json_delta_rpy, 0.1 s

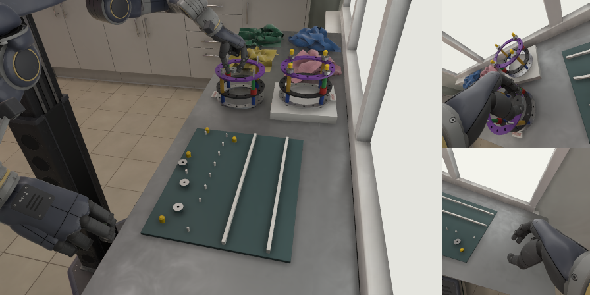R 380 -451 231, 3 34 -94, 100 -9 0, 32, tips 15 23 125, 24 70 126, 7 70 125, -10 40 66, -21 39 60. L 446 269 173, 0 0 -100, -90 -44 0, 18, tips 15 -28 124, 23 -61 125, 6 -62 125, -10 -42 56, -22 -42 51. Base. Camera 675 -721 641, -22 76 -62, 97 24 -4

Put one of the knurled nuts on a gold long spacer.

{"left": {"position": {"x": 7.1, "y": 22.1, "z": 4.8}, "rotation": {"roll": 0.0, "pitch": 0.2, "yaw": 0.6}, "grip": 0.03}}
